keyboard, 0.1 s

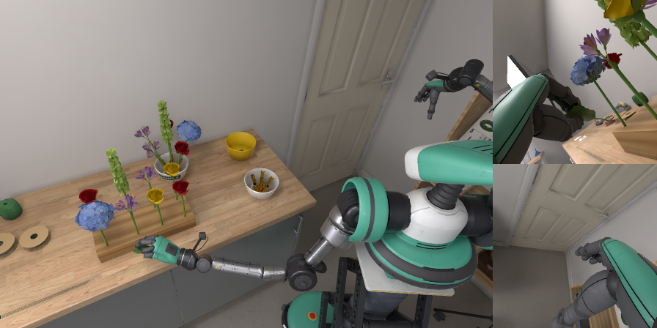R 702 604 978, 0 100 0, 4 0 100, 96, tips 15 -12 123, 21 106 124, 4 106 125, -13 107 122, -28 104 102. L -309 946 558, -89 44 12, 43 90 -9, 1, tips 15 -42 123, 23 -58 126, 5 -59 125, -10 -43 56, -22 -42 51. Base. Camera 1091, 3 69 72, 100 -5 0

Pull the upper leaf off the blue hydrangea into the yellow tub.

L> d19 w11 k1 e2 l1 x1
